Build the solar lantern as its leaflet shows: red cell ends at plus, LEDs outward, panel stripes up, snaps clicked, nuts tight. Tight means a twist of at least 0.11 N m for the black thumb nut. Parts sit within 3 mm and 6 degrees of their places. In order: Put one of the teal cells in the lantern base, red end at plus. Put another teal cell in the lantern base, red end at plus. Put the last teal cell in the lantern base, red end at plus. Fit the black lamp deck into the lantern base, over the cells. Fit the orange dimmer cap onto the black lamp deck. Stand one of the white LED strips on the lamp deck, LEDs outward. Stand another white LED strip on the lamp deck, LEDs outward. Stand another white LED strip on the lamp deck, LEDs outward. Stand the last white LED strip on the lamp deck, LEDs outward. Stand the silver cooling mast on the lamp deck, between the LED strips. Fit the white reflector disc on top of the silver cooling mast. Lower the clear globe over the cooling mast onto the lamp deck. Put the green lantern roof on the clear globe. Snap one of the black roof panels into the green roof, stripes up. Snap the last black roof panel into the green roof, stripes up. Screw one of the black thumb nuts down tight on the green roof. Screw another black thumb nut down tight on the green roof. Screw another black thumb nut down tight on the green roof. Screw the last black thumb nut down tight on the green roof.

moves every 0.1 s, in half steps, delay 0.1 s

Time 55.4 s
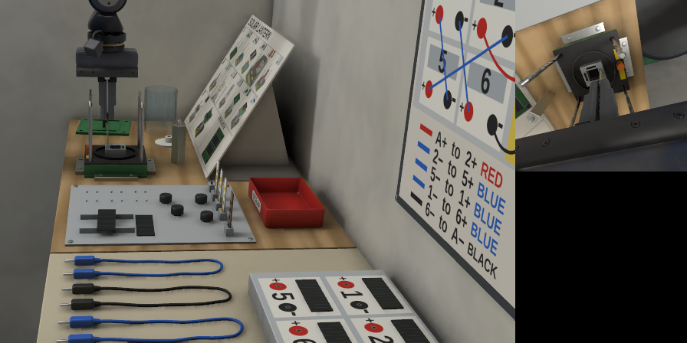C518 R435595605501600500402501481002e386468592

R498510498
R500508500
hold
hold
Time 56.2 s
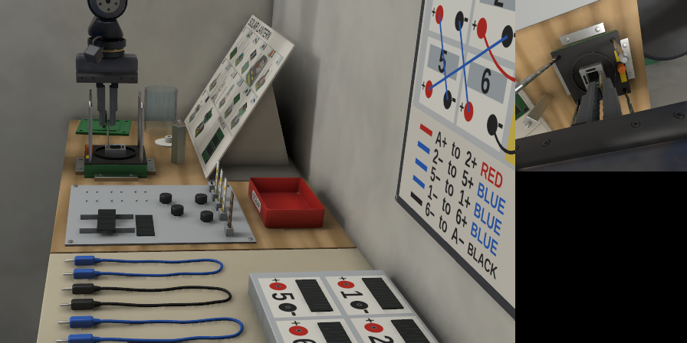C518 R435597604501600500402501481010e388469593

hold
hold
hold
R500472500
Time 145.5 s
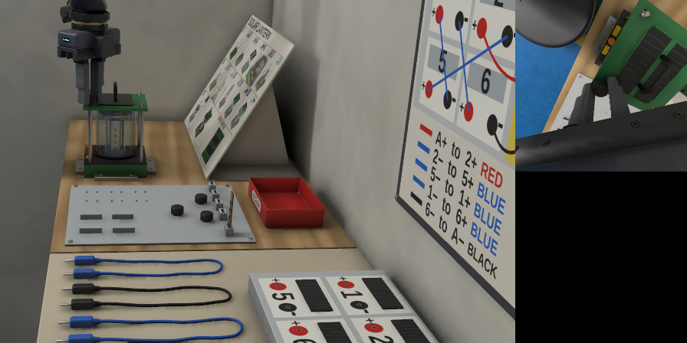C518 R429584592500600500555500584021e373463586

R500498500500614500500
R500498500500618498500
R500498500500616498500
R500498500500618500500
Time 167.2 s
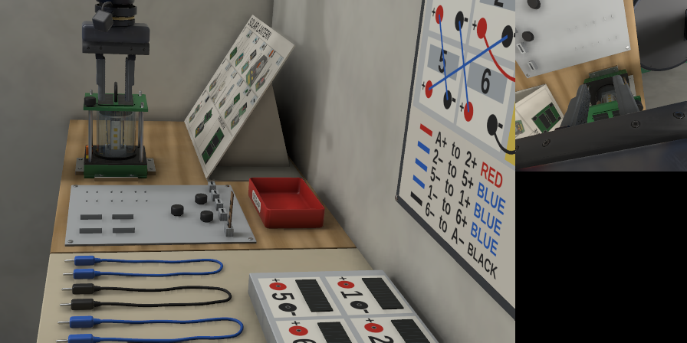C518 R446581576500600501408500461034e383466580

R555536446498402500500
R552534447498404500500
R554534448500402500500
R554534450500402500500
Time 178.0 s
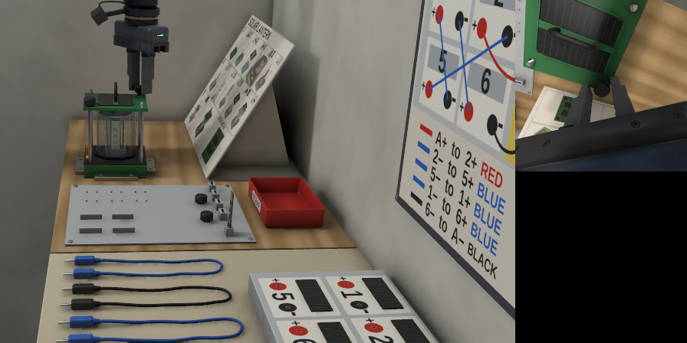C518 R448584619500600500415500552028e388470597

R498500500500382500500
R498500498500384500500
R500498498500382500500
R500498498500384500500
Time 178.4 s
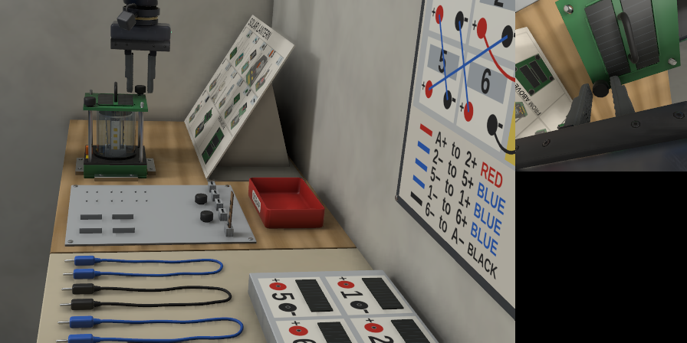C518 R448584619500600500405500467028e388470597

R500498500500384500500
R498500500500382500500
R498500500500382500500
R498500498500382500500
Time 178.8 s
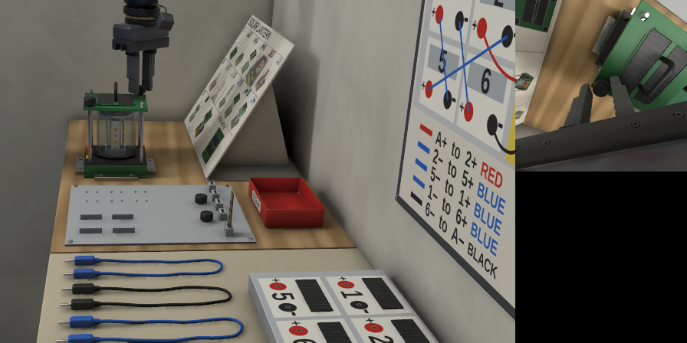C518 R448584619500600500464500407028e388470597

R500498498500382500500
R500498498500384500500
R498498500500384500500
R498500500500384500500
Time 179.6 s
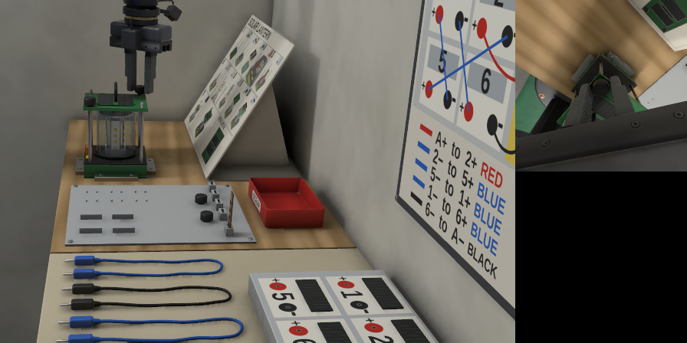C518 R448584619500600500598500482028e388470597

R498498500500384500500
R498498498500384500500
R500500498500384500500
R500500498500382500500
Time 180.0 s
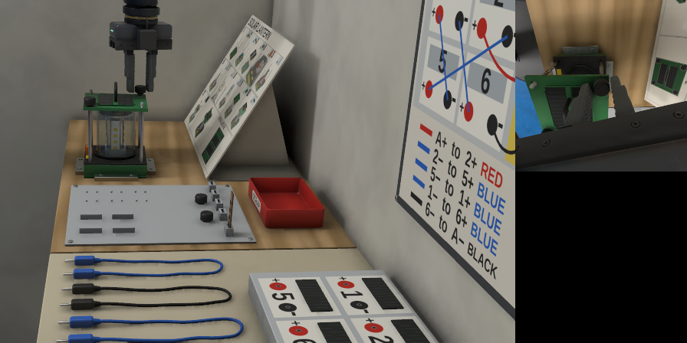C518 R448584619500600500577500564028e388470597

R498500500500390500487
R498498500500428500500
R498498498500476500500
R498498498500540500500
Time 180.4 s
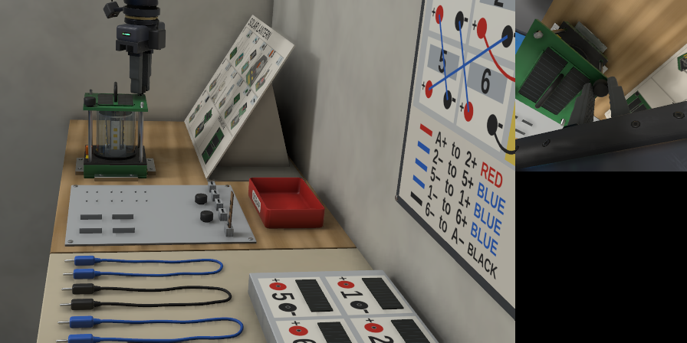C518 R448584619499600500534500594020e388470597

R498498498500592500500
R498498498500614500494
R498498498500616500500
R498498498500618500500
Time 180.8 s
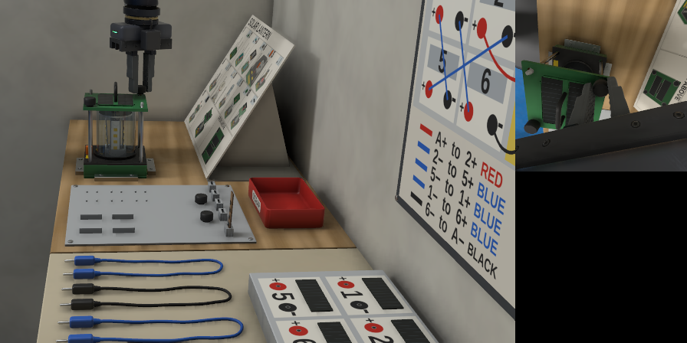C518 R448584619500600500589500545020e388470597

R498498498500618500500
R500498498500618500500
R500498498500618500500
R500498498500618500500
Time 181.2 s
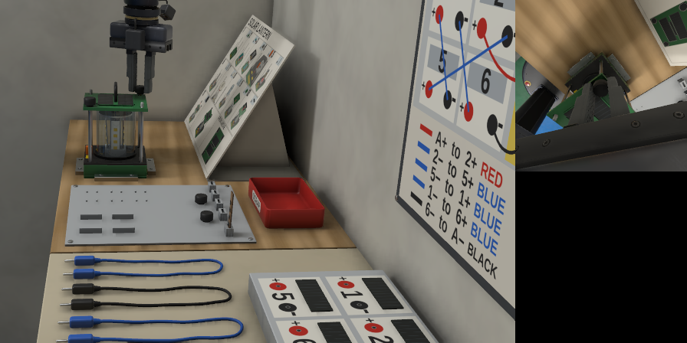C518 R448584619499600500591501459020e388470597

R498498498500616498500
R498498498500616498500
R498498498500618500500
R498498498500618500500
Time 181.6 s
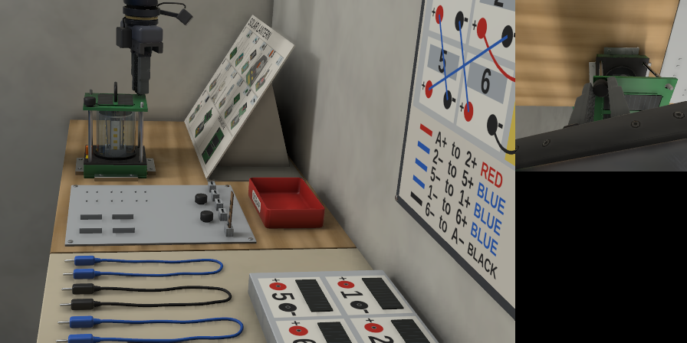C518 R448584619500600500527500404020e388470597

R498498498500616500500
R498498498500618500500
R498498498500618500500
R498498498500618500500
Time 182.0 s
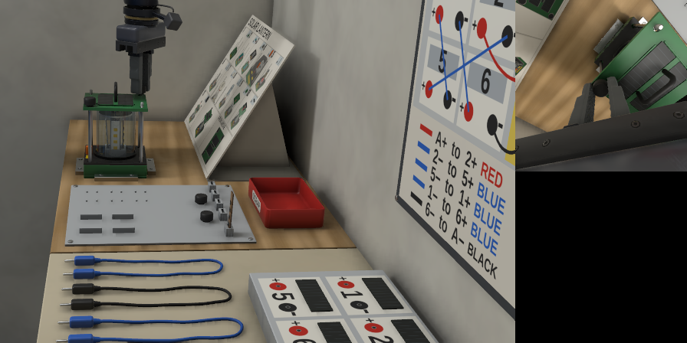C518 R448584619500600500444500417020e388470597

R498498498500618500500
R498498498500618500500
R498498498500616500500
R498498498500616500500
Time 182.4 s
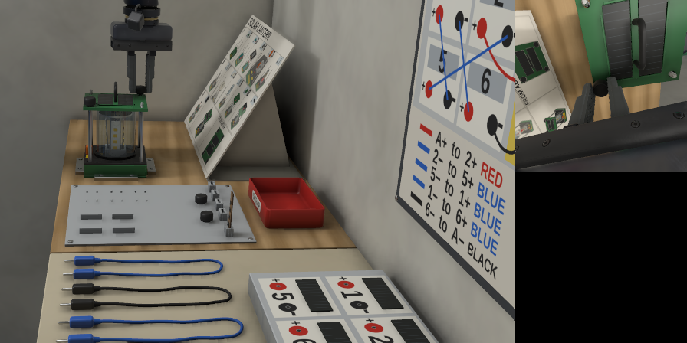C518 R448584619500600500402500480020e388470597

R498498498500618500500
R498498498500616500500
R498498498500608498510
R498498498500572498507
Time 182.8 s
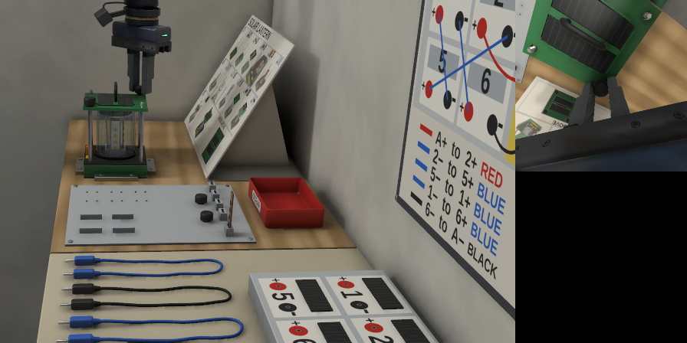C518 R448584619500600500428500569023e388470597

R498498498500530500500
R498500498500508500500
hold
hold
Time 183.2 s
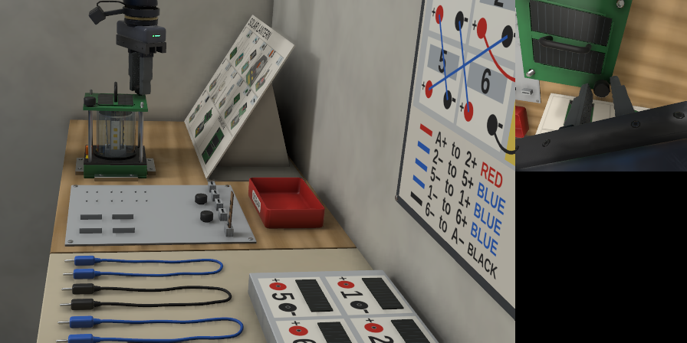C518 R448584619500600500438500578027e388470597

R500498500
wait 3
R498498498500452500500
R498498498500402500500
R498500498500384500500
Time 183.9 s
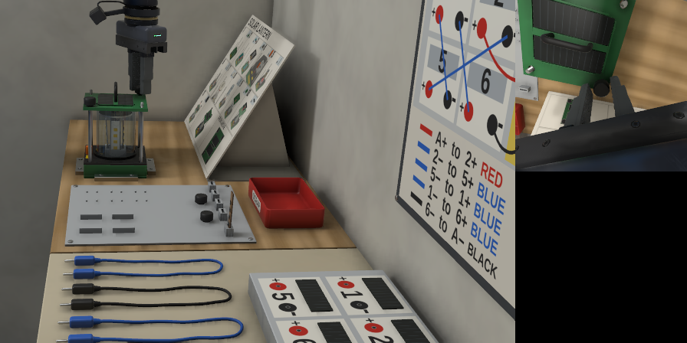C518 R448584619500600500428500569027e388470597

R500500498500382500500
R500500500500384500500
R498498500500382500500
R498498500500382500500
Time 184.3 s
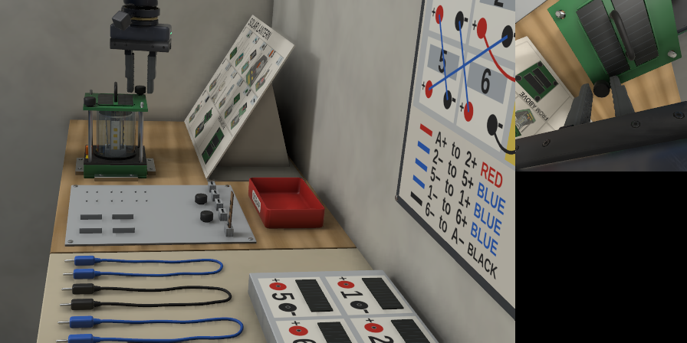C518 R448584619500600500401500489027e388470597

R500498498500384500500
R500500498500384500500
R498500498498382500500
R498498500498382500500
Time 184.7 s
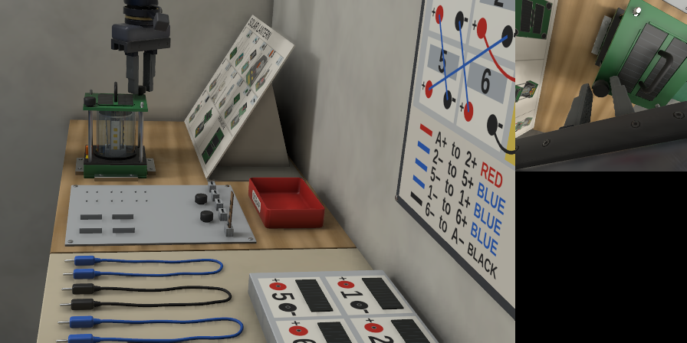C518 R448584619500600500454500411027e388470597

R498498500500382500500
R500500500500384500500
R500500498500384500500
R498498498500382500500
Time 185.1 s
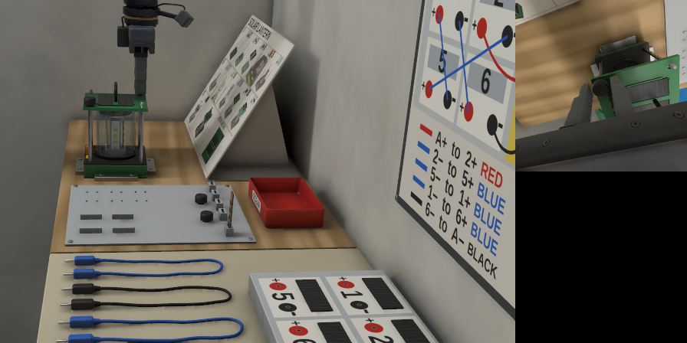C518 R448584619500600500539500408027e388470597

R498498498500382500500
R498498500500384500500
R498500500500384500500
R498500500500384500500
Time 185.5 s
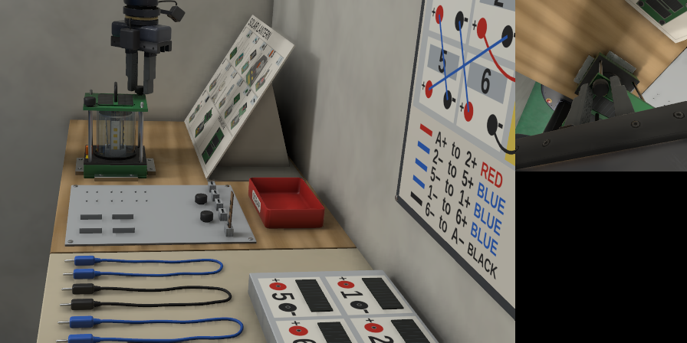C518 R448584619500600500596500471027e388470597

R498500498498382500500
R498498498498382498500
R498498498500382500500
R500498498500382500500
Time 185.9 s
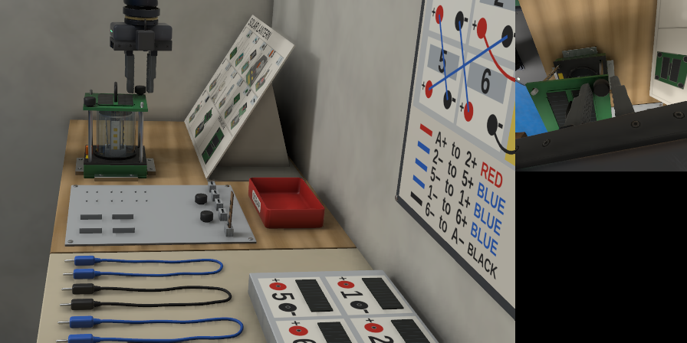C518 R448584619500600500583500555027e388470597

R500500498500390500487
R498500500500430500500
R498498500500478500500
R498498498500540500500
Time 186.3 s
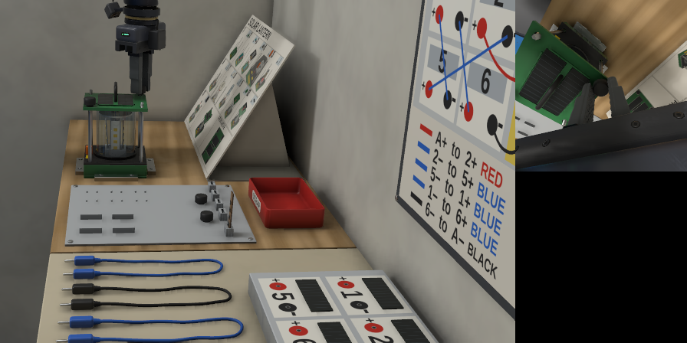C518 R448584619500600500534500594021e388470597

R498498498500590500500
R498498498500614500500
R498498498500618500500
R498498498500618500500
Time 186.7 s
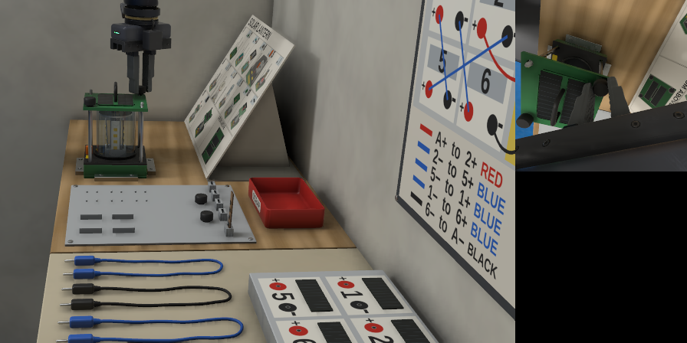C518 R448584619500600500584500554021e388470597

R498498498502618500500
R498500498500618500500
R500500500500616500500
R500498500500616500500
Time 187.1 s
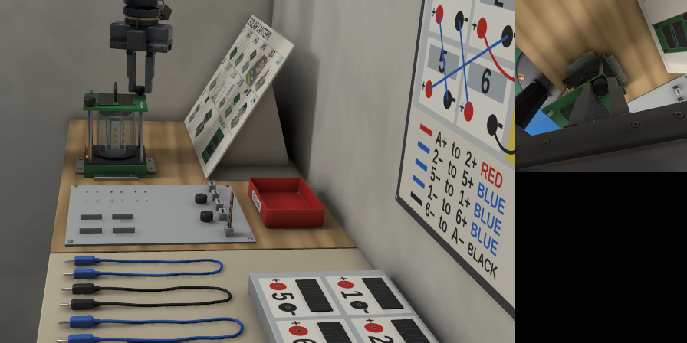C518 R448584619500600500595500469021e388470597

R500498498500616498500
R500498498500618498500
R498498498500618500500
R498500498500616500500
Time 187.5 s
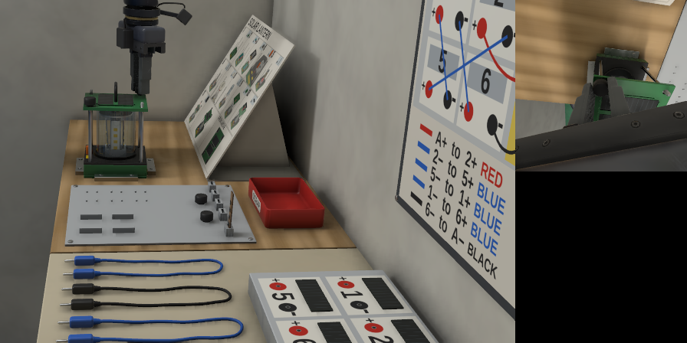C518 R448584619500600500537500407021e388470597

R500500498500616500500
R500498498500618500500
R498498498500618498500
R499498496500618498500
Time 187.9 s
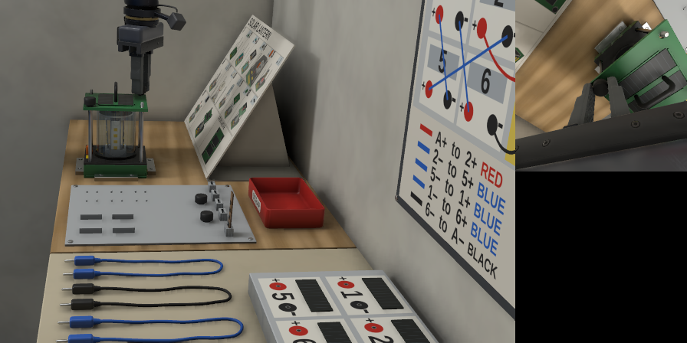C518 R448584619499600500463500407021e388470597

R499500496500618500500
R498500498500616500500
R498500498500616500500
R499500496500618500500
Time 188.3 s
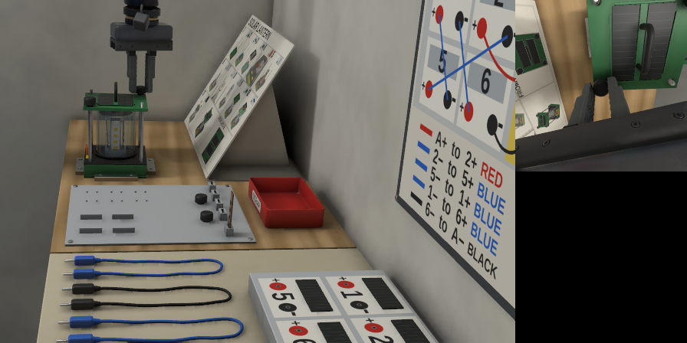C518 R448584619500600500405500469021e388470597

R497498495500616500500
R497500495500616500500
R496500497500612500510
R496500497500574500507
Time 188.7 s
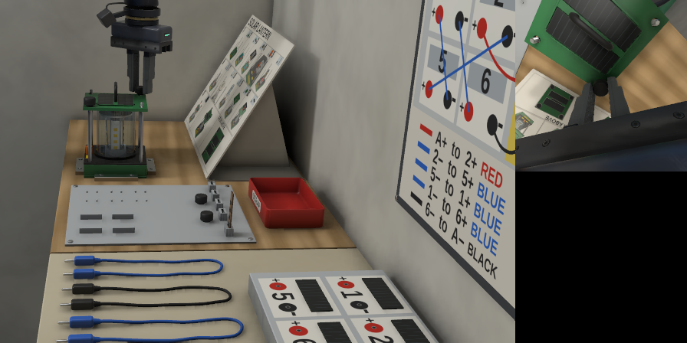C518 R449584619500600500421500562021e388470597

R498498498500522500500
R500498498500460500500
R500500498500408500500
R498500498500386500500
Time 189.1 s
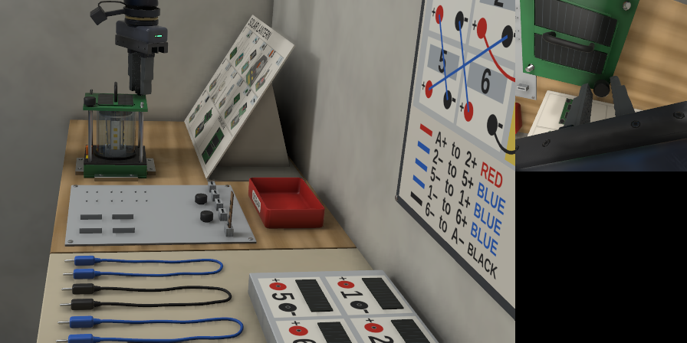C518 R448584619499600500421500561028e388470597

R498498500500384500500
R498498500500382500500
R500498500500382500500
R500500498500382500500
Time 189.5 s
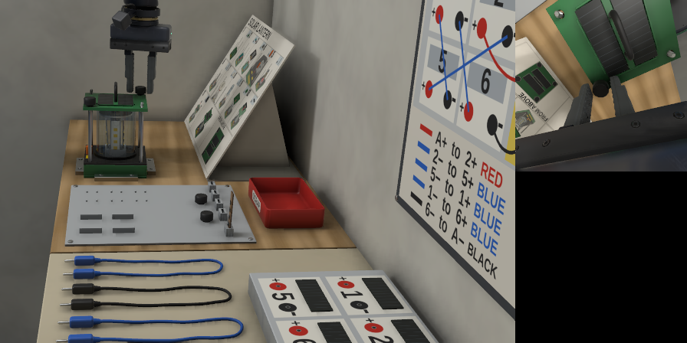C518 R448584619500600500401499489028e388470597

R498500498500382500500
R498500498500384500500
R500498500500384500500
R500498500500382500500
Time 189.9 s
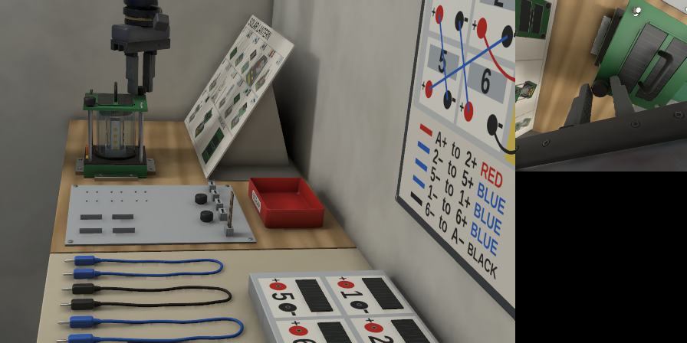C518 R448584619500600500454500411028e388470597

R498498500500382500500
R498500498500382500500
R498500498500384500500
R498500498500384500500
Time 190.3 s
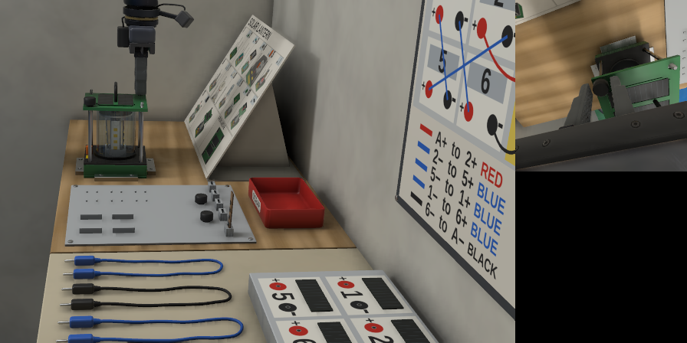C518 R448584619500600500540500408028e388470597

R498498500500384500500
R498498500500384500500
R500498500500382500500
R500498498500382500500
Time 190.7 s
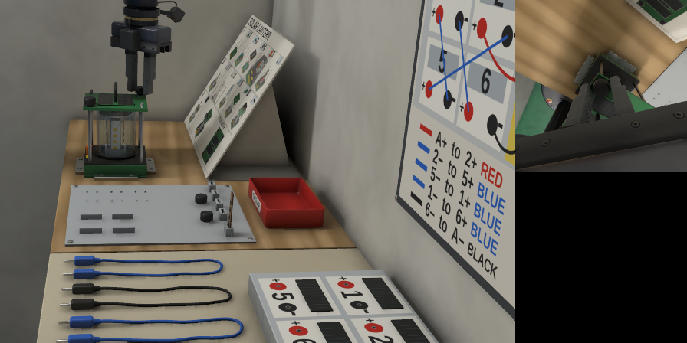C518 R448584619500600500596500471028e388470597

R498500498500382500500
R498500498500382498500
R498500498500382498500
R498498498498384500500
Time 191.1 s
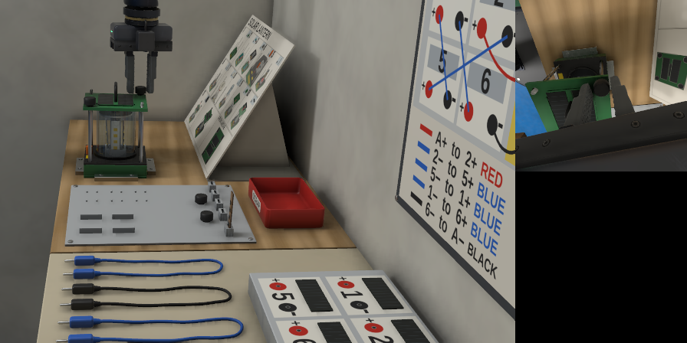C518 R448584619500600500589500546028e388470597

R498498500498392500487
R498498500500428500500
R498500498500468500500
hold
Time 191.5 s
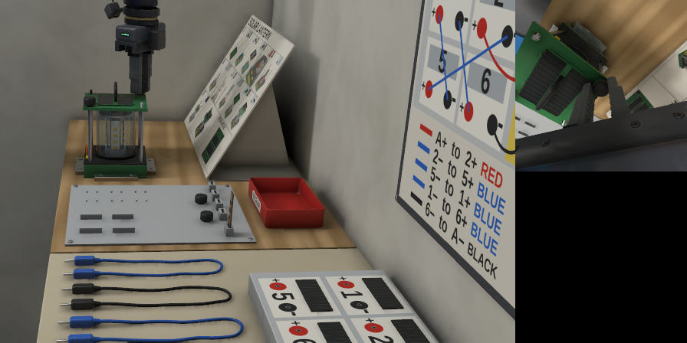C518 R448584619500600500533500594021e388470597

hold
R498500498500550500500
R498500498500598500500
R498500498502618500500
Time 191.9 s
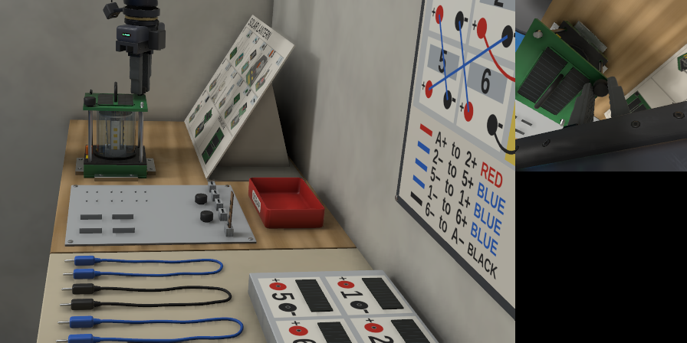C518 R448584619500600500553500585021e388470598

R498500498502618500500
R498500498500618500500
R498500498500616500500
R498500498500618500500
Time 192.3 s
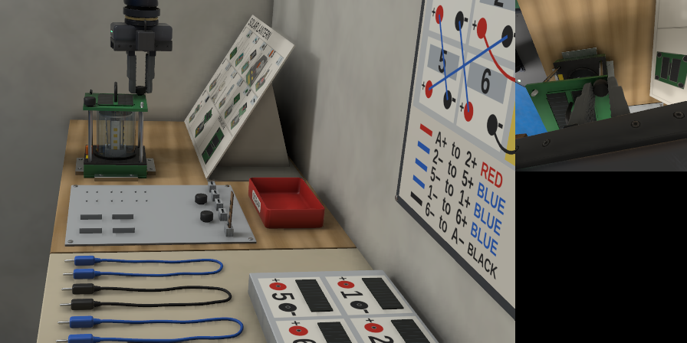C518 R448584619500600500599500513021e388470597

R498500498500618500500
R498500498500618500500
R499500496500618500500
R499500496500618500500
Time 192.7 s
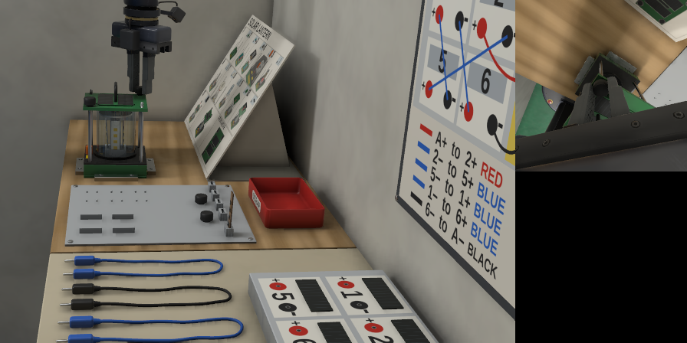C518 R448584619500600500573500432021e388470597

R498500498500616500500
R498500498500618500500
R498500498500618500500
R498500498500618500500
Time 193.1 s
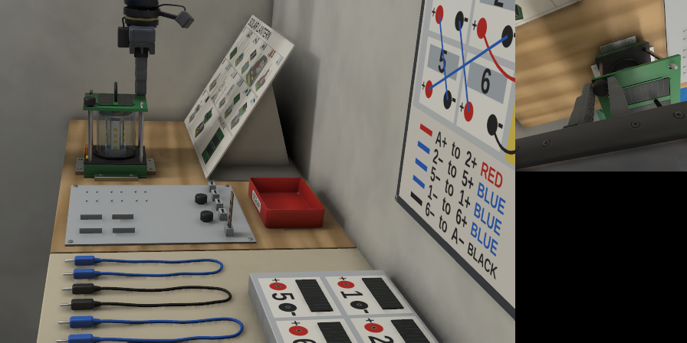C518 R448584619500600500495500400021e388470597

R498500498500616500500
R498500498500618500500
R498500498500618500500
R498500498500618500500
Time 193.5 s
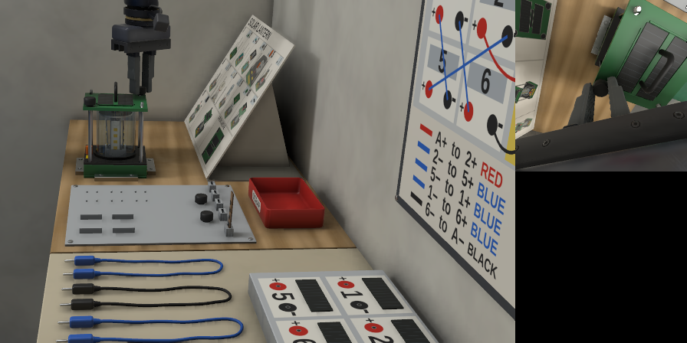C518 R448584619500600500427500431021e388470597

R498500498500616500500
R498500498500618500500
R498500498500618500500
R498500498500618500500
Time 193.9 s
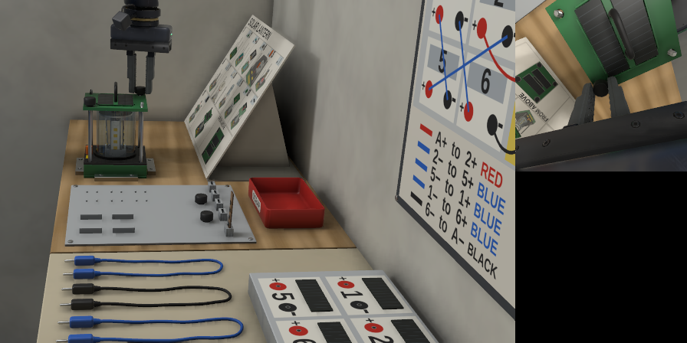C518 R448584619499600500403499523021e388470597

R498500498500610500510
R498500498500572500507
R498498498500522498500
R498498498500460498500
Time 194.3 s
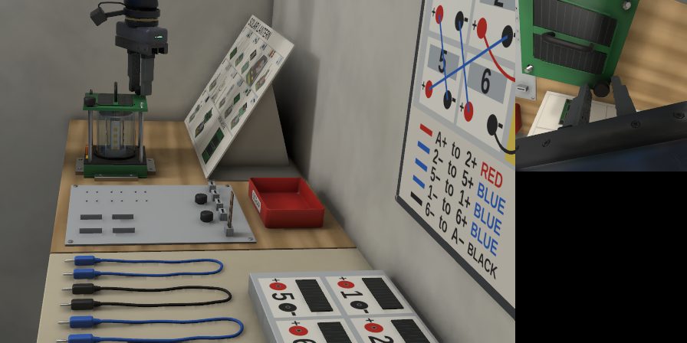C518 R448584619499600500436500577028e388470597

R498498500500408500500
R500498500500386500500
R500498498500382500500
R500500498500382500500
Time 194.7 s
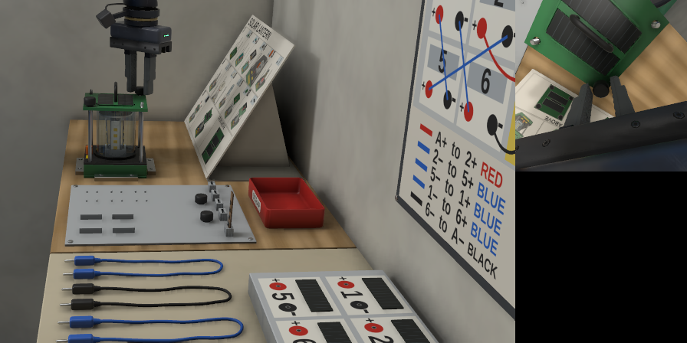C518 R448584619500600500402500522028e388470597

R500500498500384500500
R498500500500382500500
R498498500500384500500
R500498500500384500500
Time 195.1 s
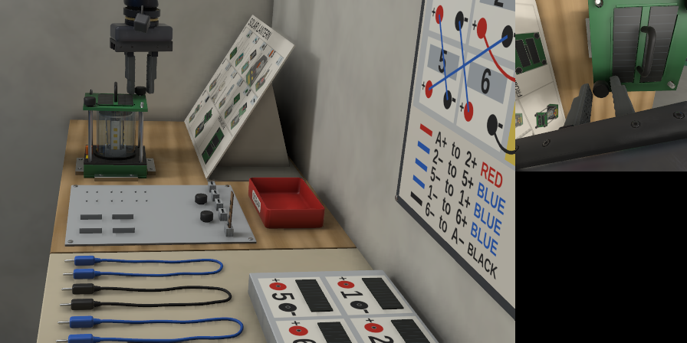C518 R448584619500600500421500439028e388470597

R500498498500382500500
R498500498500384500500
R498500498500384500500
R498498500500384500500
